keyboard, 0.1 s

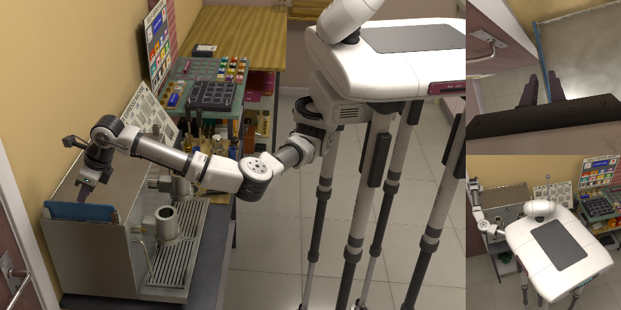R -394 777 928, -44 90 4, 11 1 99, 21. Base. Camera 1211, 0 57 82, 100 0 0

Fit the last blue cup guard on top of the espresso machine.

> a8 r5 w1
